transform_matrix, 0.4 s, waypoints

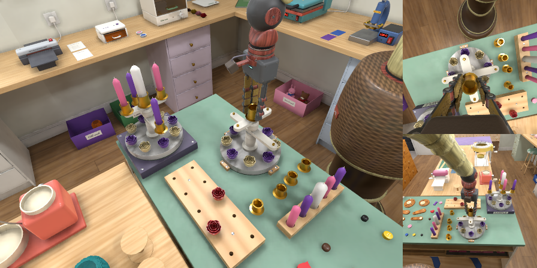R 499 246 189, 0 0 -100, -63 77 0, 35. Camera 468 812 639, 25 -67 -70, -96 -28 -7
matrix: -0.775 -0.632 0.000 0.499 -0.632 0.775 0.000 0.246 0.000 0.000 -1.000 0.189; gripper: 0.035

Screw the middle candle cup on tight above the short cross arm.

matrix: -0.623 -0.783 -0.002 0.498 -0.783 0.623 -0.002 0.247 0.003 0.000 -1.000 0.188; gripper: 0.047
